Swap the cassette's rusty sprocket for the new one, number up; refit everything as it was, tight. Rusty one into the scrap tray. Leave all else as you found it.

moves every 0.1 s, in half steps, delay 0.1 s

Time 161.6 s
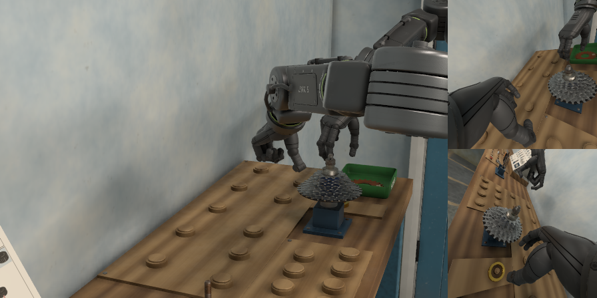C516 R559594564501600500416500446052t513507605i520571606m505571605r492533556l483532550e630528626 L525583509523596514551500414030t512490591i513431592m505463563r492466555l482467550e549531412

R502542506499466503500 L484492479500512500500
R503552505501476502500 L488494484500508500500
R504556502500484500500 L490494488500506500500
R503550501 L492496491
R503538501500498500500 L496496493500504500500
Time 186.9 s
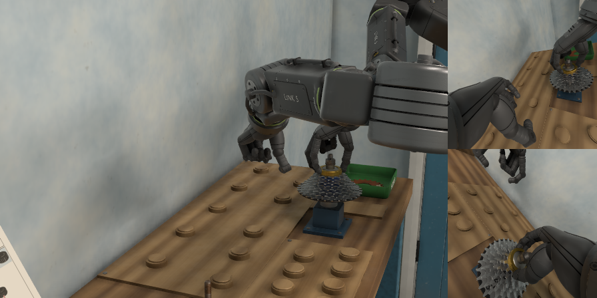C516 R549592537499600500402499517035t505514604i523559605m508564606r491536547l482535543e596516599 L520581504524596512543501410030t512490591i513431592m505463563r492466555l482467550e550534410

R506500506500518500500t518536487e493488481
R504500507500518500500t517537486i495481494m496476491e494486480
R504498502500498500500t517539485m496475490e498502501
hold
Rt518539484
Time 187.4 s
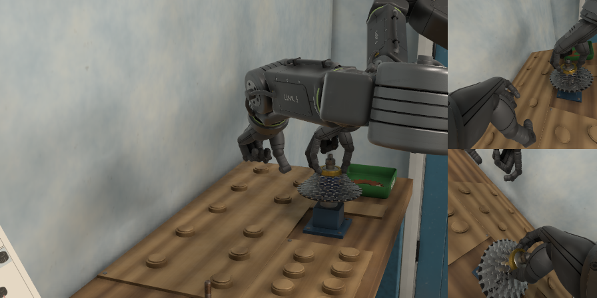C516 R549592537499600500402499522035t507514604i522559605m507565606r491536547l482535543e595514596 L520581504524596512543501410030t512490591i513431592m505463563r492466555l482467550e550534410

hold
hold
R503498501500500500500t517540483i495480493
Rt508536485
Rt494521491m499476489
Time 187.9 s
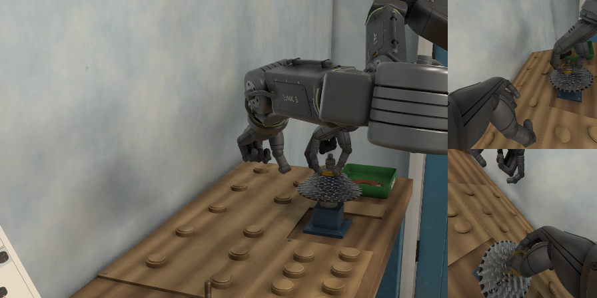C516 R548592536499600500402499520007t528538597i519555605m505560605r491536547l482535543e595515597 L519581503524596512543501410030t512490591i513431592m505463563r492466555l482467550e550533410

Rt490502501i499487495m499483493
Rt492496505m499486494
R518496503t493497503
hold
Rt495499501m499484493
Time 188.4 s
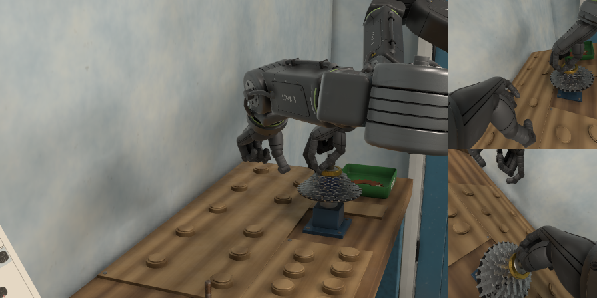C516 R548592536499600500402499520000t521548594i519553604m505558605r491536547l482535543e595515597 L519581504524596512543501410030t512490591i513431592m505463563r492466555l482467550e550533410

Rt495498501i499489495m499485493
Rt494487506i500497499m500493497r500500501l500500501
Rt493472510i501512502m500507500r500499503l501499505
Rt492457510i501521501m500516500r500498507l501498506
Rt491455508i500521500m500516500r500499504
Rt491456503i500512499m500511500l500499503
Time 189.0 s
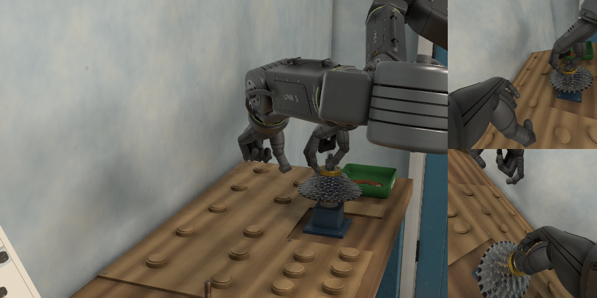C516 R549591536499600500402499520017t520536599i520565606m505567605r491534551l482533547e595514597 L520581504524596512542501409030t512490591i513431592m505463563r492466555l482467550e550533410

Rt491459499i500503500m500503500r500500502
Rt493459497r500499502l500500501
Rt495461495r500500502
Rt498487498
Rt501511503
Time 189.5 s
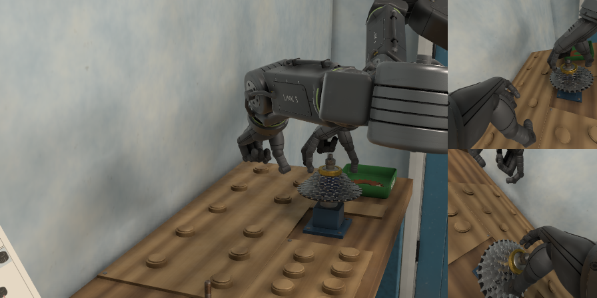C516 R549592537500600500402500520076t510487601i520576605m505576605r491534555l482533550e595515597 L520581504524596512543501409030t512490591i513431592m505463563r492466555l482467550e550534410

Rt502516504
Rt502513502
hold
hold
hold
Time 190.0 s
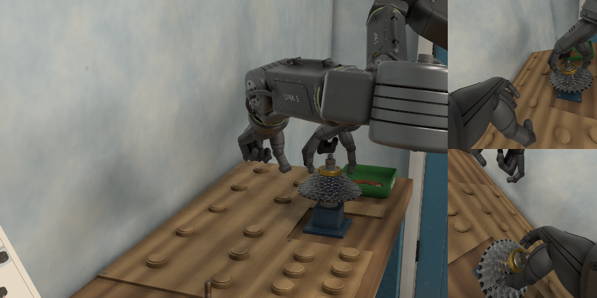C516 R549592537499600500402499520062t512502604i520576605m505576605r491534555l482533550e595515597 L520581504524596512543501410030t512490591i513431592m505463563r492466555l482467550e550533410

hold
Rt500501500
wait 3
R504492502500502500500 L508494497
R503484505500504500500 L513490494
R503468505 L520482487
R504452502 L529476482
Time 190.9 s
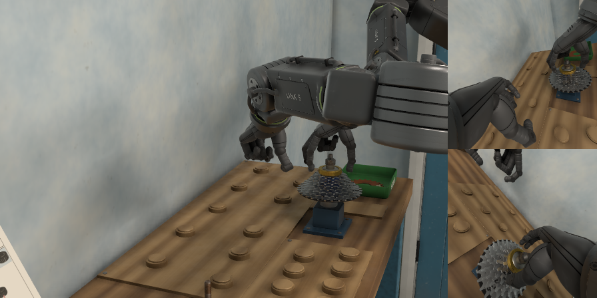C516 R549590537500600500402500521060t512503604i520575605m505576605r491534555l482533550e596513597 L521580503524596512543501410030t512490591i513431592m505463563r492466555l482467550e551534409

R507434503 L534470479
R511424510500496500500e543464515 L535468477
R522426527500490500500e559468533 L537468476
R535436544500482500500 L537468476
R550450563500476500500 L538468478
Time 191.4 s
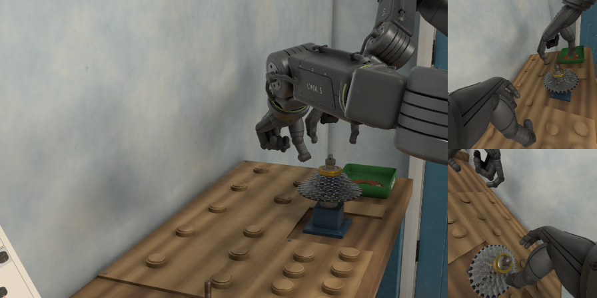C516 R552576540499600500402499518060t512503604i520575605m505576605r491534555l482533550e603507600 L528574498524596512543501410030t512490591i513431592m505463563r492466555l482467550e556535404

R558460577500470500500 L537468479
R564466585500468500500 L534470479
R566470586502466499500e633546582 L532472480
R566470581502468499500e630552567 L525478484
R558474572501470497500e616556552 L519484488
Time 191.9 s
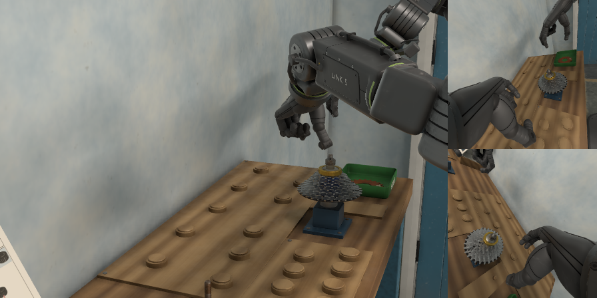C516 R564567557499600500400499495060t512503604i520575606m505576605r491534555l482533550e628512619 L535567493524596512543501410030t512490591i513431592m505463563r492466555l482467550e561537398

R545480556501478497500 L510492494
R530488540501484497500
R517492520
R507496507
hold
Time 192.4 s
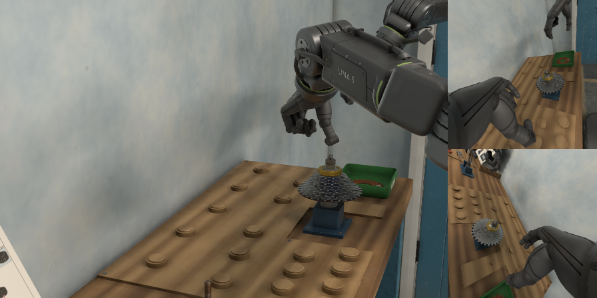C516 R572564567500600500402500481060t512503604i520575606m505576605r491534555l482533550e647522627 L536566492524596512543501410030t512490591i513431592m505463563r492466555l482467550e563537397

hold
hold
hold
hold
hold
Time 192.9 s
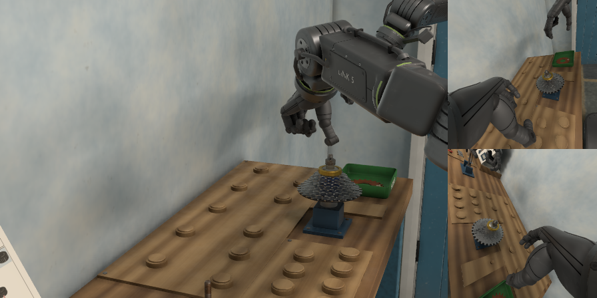C516 R572564567500600500402500481060t512503604i520575606m505576605r491534555l482533550e647522627 L536566492524596512543501410030t512490591i513431592m505463563r492466555l482467550e563537397

hold
hold
hold
hold
hold
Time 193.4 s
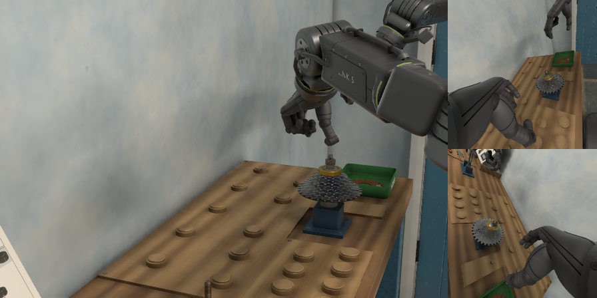C516 R572564567500600500402500481060t512503604i520575606m505576605r491534555l482533550e647522627 L536566492524596512543501410030t512490591i513431592m505463563r492466555l482467550e563537397

done
